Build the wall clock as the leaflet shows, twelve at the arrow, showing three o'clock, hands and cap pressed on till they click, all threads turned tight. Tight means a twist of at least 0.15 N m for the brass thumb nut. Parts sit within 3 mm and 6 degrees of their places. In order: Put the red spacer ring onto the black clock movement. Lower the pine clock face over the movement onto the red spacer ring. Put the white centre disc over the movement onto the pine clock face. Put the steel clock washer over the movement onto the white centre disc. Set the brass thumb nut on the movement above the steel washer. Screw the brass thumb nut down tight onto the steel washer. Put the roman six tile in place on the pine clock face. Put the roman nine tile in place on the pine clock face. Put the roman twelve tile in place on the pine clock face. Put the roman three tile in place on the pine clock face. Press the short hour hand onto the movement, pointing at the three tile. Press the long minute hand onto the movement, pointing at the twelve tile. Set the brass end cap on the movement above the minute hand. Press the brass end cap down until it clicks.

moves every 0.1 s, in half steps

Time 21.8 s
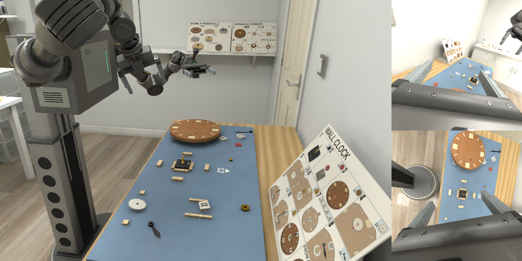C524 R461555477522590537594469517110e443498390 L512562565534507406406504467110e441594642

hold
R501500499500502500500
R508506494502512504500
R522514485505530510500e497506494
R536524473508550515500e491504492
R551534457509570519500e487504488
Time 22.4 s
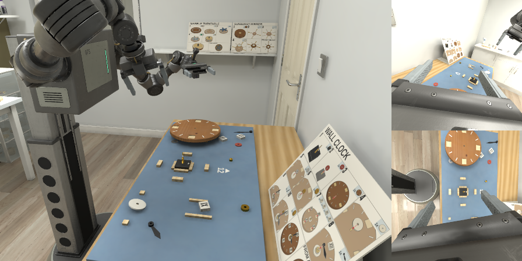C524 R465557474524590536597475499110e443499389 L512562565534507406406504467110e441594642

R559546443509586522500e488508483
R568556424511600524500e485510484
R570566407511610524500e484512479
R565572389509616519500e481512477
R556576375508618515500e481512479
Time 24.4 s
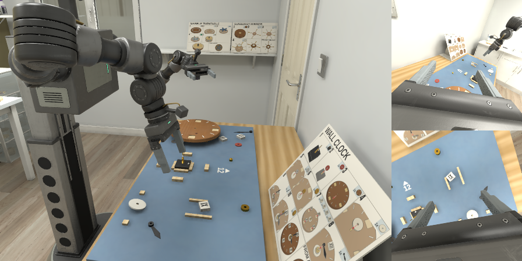C524 R488596417531595490468500405110e435508378 L515566561538516409408500462087e444593641

R501572499 L545552457525478523461
R500568500 L542552457525478526500e554472480
R499552501 L542550457525478526500e558458488
R500534500 L541550462526478525500e562446489
R500516500 L541550462526478525500e567448478
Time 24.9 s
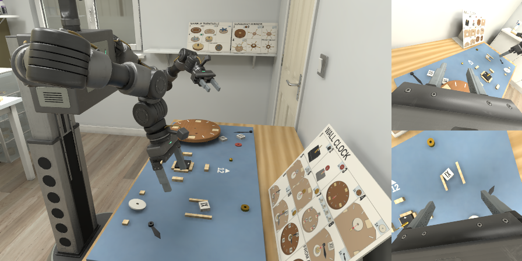C524 R488610417531595490468500405110e438517378 L526579550547543423417492445048e458585637

L541552462526476525500e571444468
L541550459526476525500e574440462
R499500499 L540550460526478525500e575436452
L538550462526478525500e574432444
L538550462525478526500e571432432
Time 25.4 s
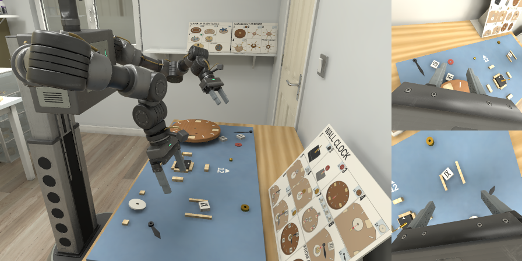C524 R488611417531595490468500405110e438518378 L536592541548568445431490428048e476571626

L538550462525478526500e568428424
L538550462526478525500e563428414
L537550460526478525500e557428403
L534550461526478525500e550430393
L533558465525480523500e538442388
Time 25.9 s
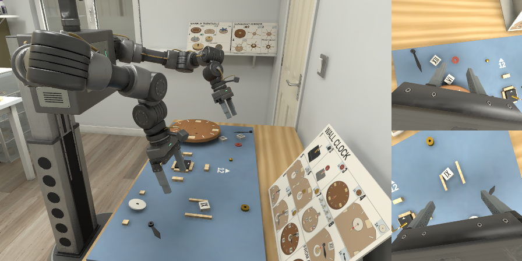C524 R488611417531595490468500405110e438518378 L546604531539587470448494415048e491553604

L529568469522482520500e527458389
L522576477516486515500e515480407
L514576485510490510500
L505564494
L501546499501498501500
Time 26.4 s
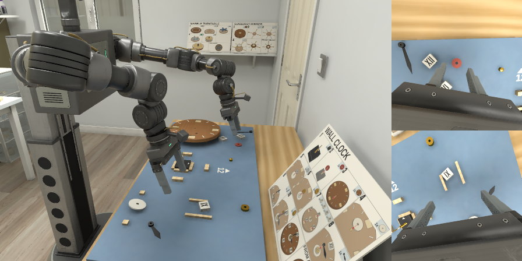C524 R488611417531595490468500405110e438518378 L551622526531594486459500409048e494550584

L500522500
hold
hold
L503510497
L507522496
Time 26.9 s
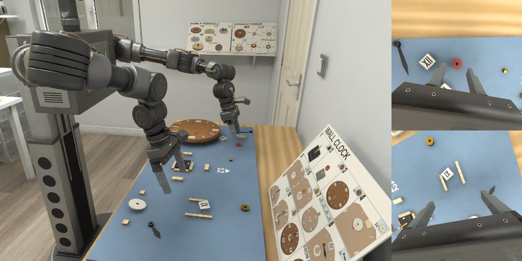C524 R488611417531595490468500405110e438518378 L551625525531594486459500409048e494552583

L510532493
L511532491
L508530491
L507522496
L506518497
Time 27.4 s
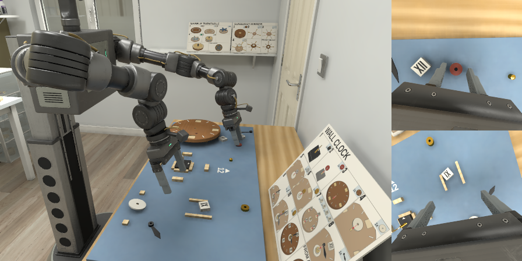C524 R488611417531595490468500405110e438518378 L553632524531594486459500409048e493555579

L506516497
hold
L501504501
hold
L499500501500500500460
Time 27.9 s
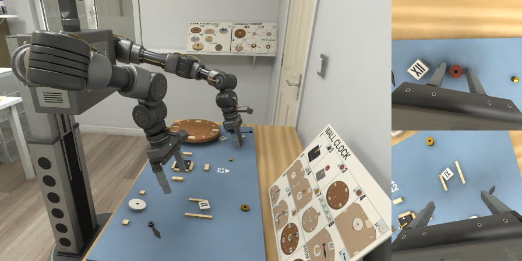C524 R488611417531595490468500405110e438518378 L554634523531594486459500409048e493556577

L500500500500500500460
L500500500500500500460
L500500500500502500462
hold
L500500500500500500500
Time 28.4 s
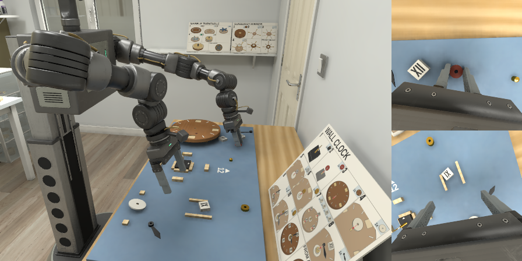C524 R488611417531595490468500405110e438518378 L554634523531594486458500409030e493556578

hold
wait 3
L499484499
L493468496
L471460478500504500500
L446462458500506500500
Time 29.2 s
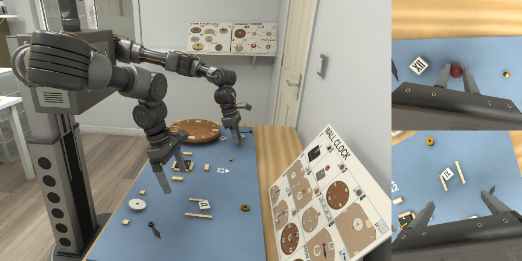C524 R488611417531595490468500405110e438518378 L551629521531594485457500410030e493554579

L423468439500510500500
L413472432500510500500
L405476426500512500500e503478476
L407478427500512500500e506458464
L405478428501512501500e505442456
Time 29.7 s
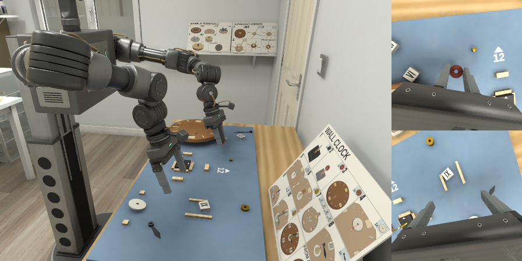C524 R488611417531595490468500405110e438518378 L529622504530594482449500414030e494550575

L404478427500512503500e502442448
L405476428500512503500e498442438
L405478428500512503500e493452437
L407478430500510500500e489452430
L407478430500510500500e483458424
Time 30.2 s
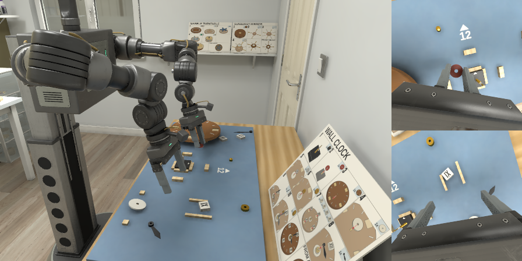C524 R488611417531595490468500405110e438518378 L506617486528594480441500419028e493537560

L414480434500510500500e480468427
L424482440500510500500e478468436
L448496459e481476450
L471508478500504500500e489490471
L490512493e495498490
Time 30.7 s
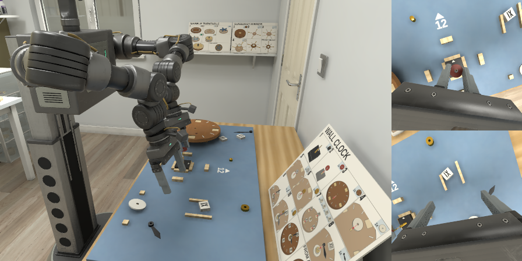C524 R488611417531595490468500405110e438518378 L492615476527594478436501423028e488530546

L497506500e500502497
Le500500500
hold
hold
hold
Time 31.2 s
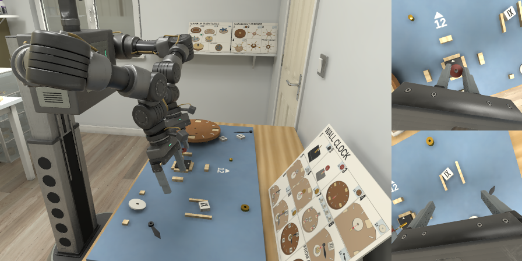C524 R488611417531595490468500405110e438518378 L491616476527594478436500423028e488530546

hold
L500510500
L500520500500500503500
L500530500
L500534500
L499530501
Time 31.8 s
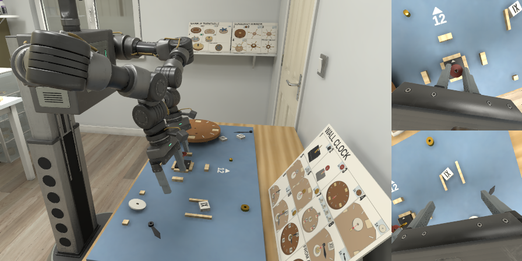C524 R488611417531595490468500405110e438518378 L492621476525594478436500423028e488534545

L499520501
hold
hold
hold
L500508500
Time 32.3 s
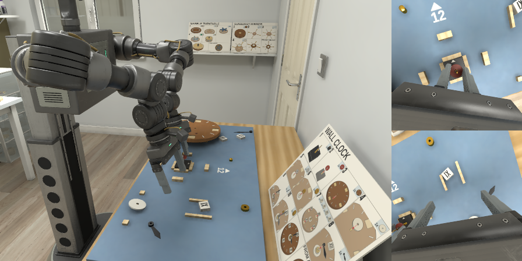C524 R488611417531595490468500405110e438518378 L491624476526594478436500423028e488536545

L500518500
L500526500
L500524500
L500520500
L500514500
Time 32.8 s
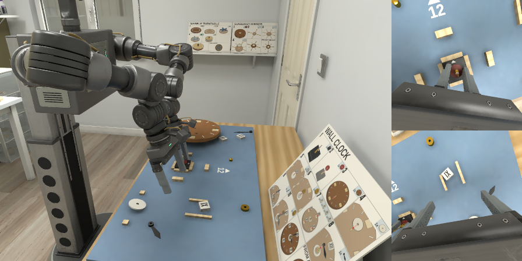C524 R488611417531595490468500405110e438518378 L492629476526594478436500423028e488540545

L500508500
hold
hold
L500502500500500500515
hold
hold
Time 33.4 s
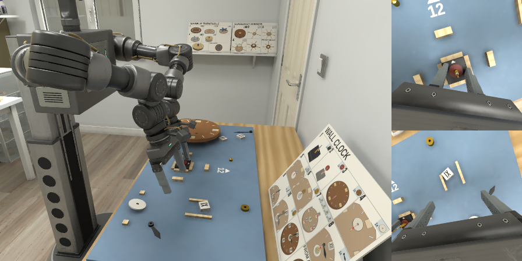C524 R488611417531595490468500405110e438518378 L491630476526594478436500423043e488540545

hold
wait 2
R502500515500500500460 L499484501
R503502535500500500460 L499466501
R505502562500498500460 L501436501
R506504582499496499500 L502424510500498500483
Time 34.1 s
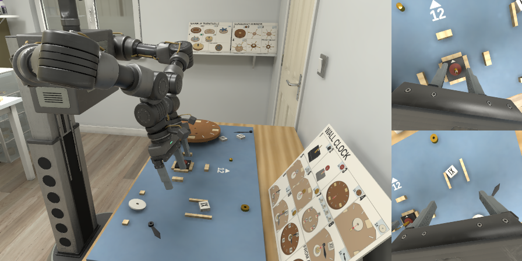C524 R489611423531595490469500405095e443518382 L491624476526594478436500423043e488536545

R508504600499496499460e578490581 L507436548500494500500
R507506610500494500460e580490593 L512470587500488500500
R510506619500494500460 L517492614500484500500
R510506619500494500471 L519500621500484500500
R508506614500496500500 L517502617500484500500e518488598
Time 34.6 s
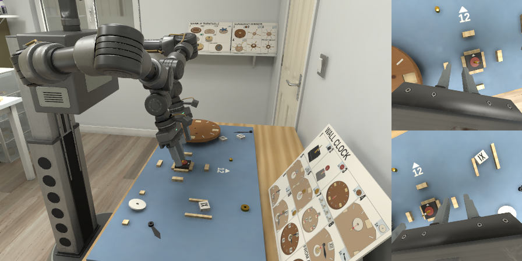C524 R491613450532594491473500404026e462516405 L494616496528594481444500417026e493530563

R508506611500496500500 L516502615500482500500e512472593
R507506613500494500500 L516502615500482500500e506470593
R508504614 L516500618500482500500e502478600
R507508616500494500500 L516506621501484501500
R510504619 L517502620501484501500
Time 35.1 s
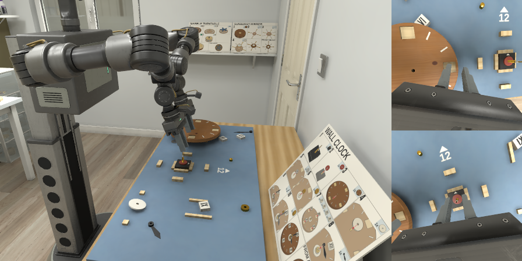C524 R493615478532594492477500403025e473518432 L498616525531594485457499410026e495525587

R508506614499494499500e517496617 L517502617500484500500
R508506614500494497500e507484624 L517500617500482500500
R507506613501494499500e500490617 L516500618501482499500
R507506613501494499500 L516502618503484500500
R507504604 L516502618501484501500
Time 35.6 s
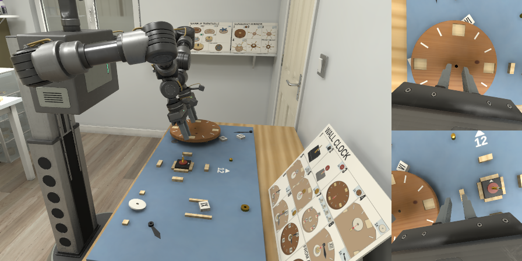C524 R495616504533594493481499402025e475517461 L502616551533594489469500405026e489526615

R506504588500496500500 L517502614500484500500
R507502563e493518554 L514502606500484500500
R503502541e497518530 L512502590500486500500
R501500520501498499500 L509500566500490500500
L506500544501494499500
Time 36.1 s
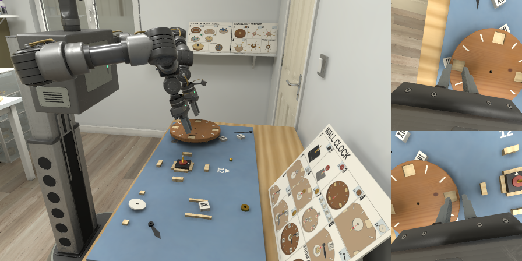C524 R496617521533594494483499401025e474521473 L506617577533594493481499402026e477527638

L504500520
L502500507
hold
hold
R504512498 L503510497
R507522496 L506520497
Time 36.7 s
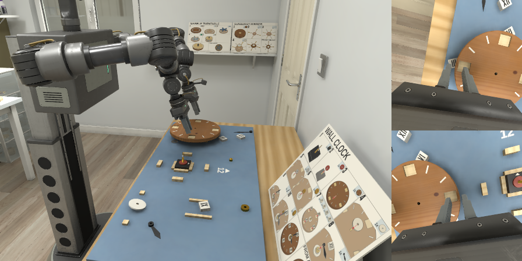C524 R497617521534594494484500401025e474522473 L507617581534594494483500401026e475528640

R510528495 L507528496
R510526495 L510524495500498500500
R508522497 L508522497
R506518497 L507518498
R504516498 L504516498
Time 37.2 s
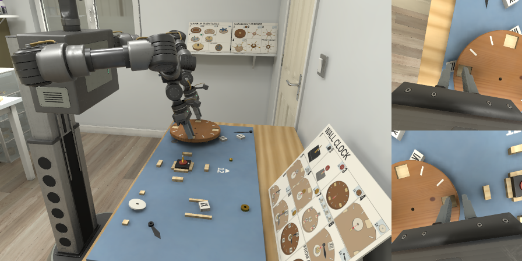C524 R499623520534594494484500401025e475526473 L509623580534594494484500401026e476532639

R504514498 L503514500
R503510500 L503508500
hold
R500500500
R500500500500500500475 L500500500500500500474
hold
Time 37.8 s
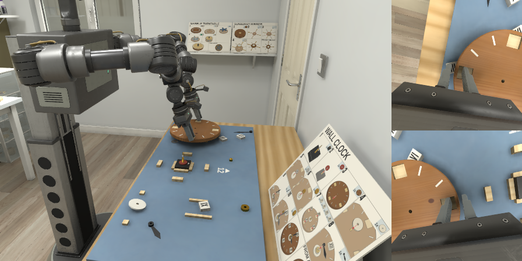C524 R499625520534594494484500401025e475528473 L509625580534594494484500401026e477534639

hold
hold
hold
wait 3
R500486500 L500484500
R500470497 L499468499
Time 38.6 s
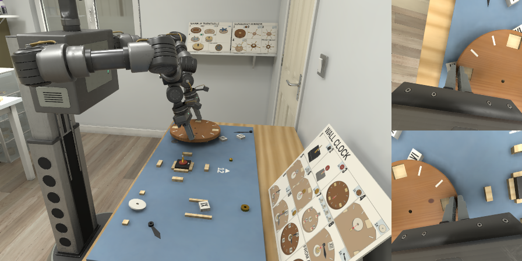C524 R499625520534594494484500401007e475527473 L509625580534594494484500401007e477533639

R498448493 L500448494
R495438485 L495438485
R494442465 L494442465
R491456442 L491456442
R489476421e504472425 L489476421
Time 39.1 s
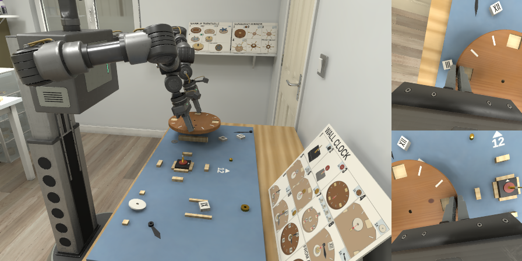C524 R498612515534594494484500401007e475518466 L508613574534594494484500401007e480525634

R485492410e503480421 L485490410
R484500406e501488416 L484498406e547486402
R485500407e498492414 L482500407e543476392
R484500409e494494412 L484500409e536468388
R484502409e490494411 L482500407e529476390
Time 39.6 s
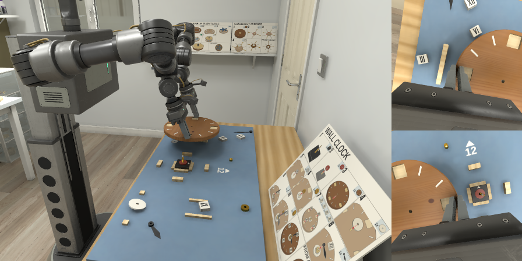C524 R495612492534594494484500401007e475515445 L505612552534594495484500401007e491520609

R484502409e486496413 L482498407e523488396
R485500407e481496409 L482500407e516496398
R485500407e475496409 L484500409e510490398
R484500409 L482500407e502478392
R484500409 L484498409e496480395
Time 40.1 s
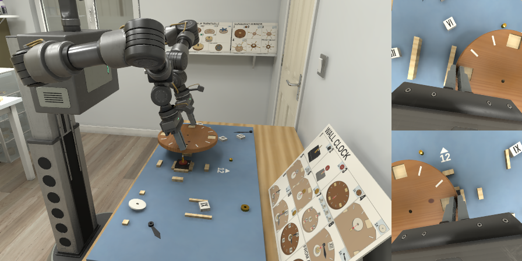C524 R491612469534594495484500401007e470514422 L501612529534594495484500401007e494517582

R484500409 L482498407e492490400
R486500413 L486500413e491502415
R487500423 L486500421e489504424
R489498441 L489498441
R493498461500500500500 L490498461497500500500
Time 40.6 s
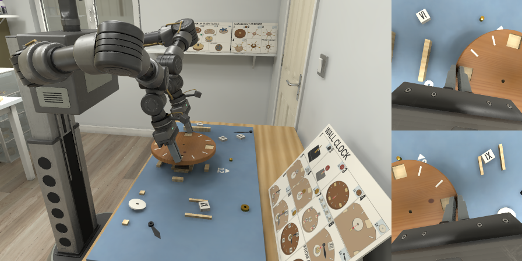C524 R488613449534594495484500401007e460515401 L498612509534594495484501401007e492516561

R497498483 L495498482
hold
hold
hold
hold
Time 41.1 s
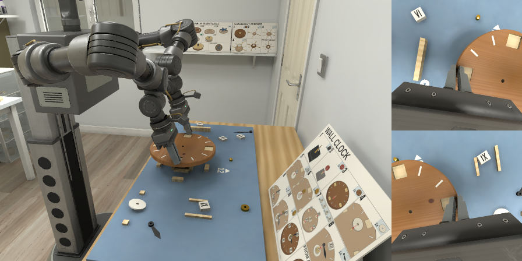C524 R488612447534594495484500401007e458515399 L497612507534594494484500401007e491517559

R499508499 L499506499
R499516499 L500516497
R499528499 L500528497
R500534500 L500532500
R500534500 L499534501
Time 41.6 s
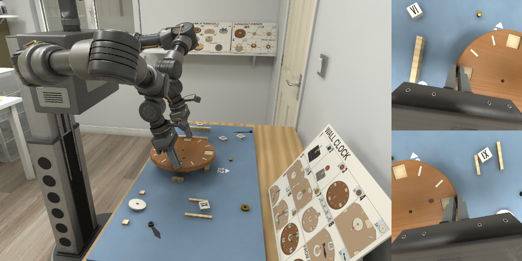C524 R488618446534594495484500401007e459520399 L497617506534594494484500401007e492521559

R500530500 L500528500
R499522501 L497522500
R497514500 L497514500
R499506501 L499508499
L500502500500500500500
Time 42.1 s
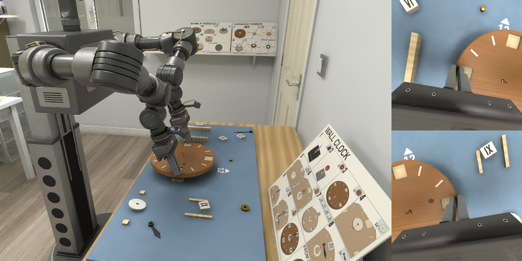C524 R488623446534594494484500401007e459524399 L497623506534594494484499401007e492525558

hold
hold
R500506500 L499506499
R500516500 L499514499
R499522501 L500522500
